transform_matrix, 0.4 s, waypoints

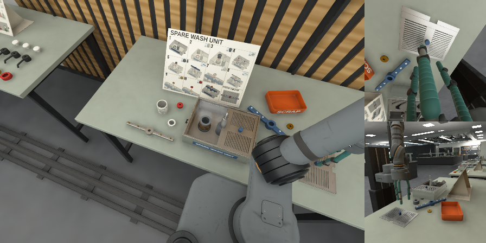R 410 -238 915, 1 -1 -100, -50 -86 0, 68. Base. Camera 2 192 1579, 46 17 -87, 35 -94 0
matrix: 0.864 -0.503 0.006 0.410 -0.503 -0.864 -0.009 -0.238 0.009 0.005 -1.000 0.915; gripper: 0.068
base: 0.000 0.000 0.000

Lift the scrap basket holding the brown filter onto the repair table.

matrix: 0.864 -0.503 -0.001 0.411 -0.503 -0.864 -0.003 -0.110 0.001 0.003 -1.000 0.994
